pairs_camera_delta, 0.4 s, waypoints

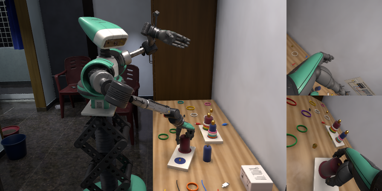R 225 244 1266, 4 94 33, 82 -22 53, 71, tips 15 4 124, 24 90 126, 6 89 125, -10 40 66, -22 39 60. L 203 -307 1253, 47 46 -75, -83 -5 -55, 96, tips 15 12 123, 21 -106 124, 4 -106 125, -13 -107 122, -28 -104 102. Base. Camera 742, -4 -94 -33

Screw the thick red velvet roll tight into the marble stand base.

R: position x=+2 y=+0 z=+0 rotation rx=-1.3 ry=-26.1 rz=-9.0 thumb thumb_x=+0 thumb_y=+0 thumb_z=+0 index index_x=+0 index_y=+0 index_z=+0 middle middle_x=+0 middle_y=+0 middle_z=+0 ring ring_x=+0 ring_y=+0 ring_z=+0 little little_x=+0 little_y=+0 little_z=+0 | L: position x=+0 y=+0 z=+0 | base forward=+0 left=+0 turn_left=+0.0
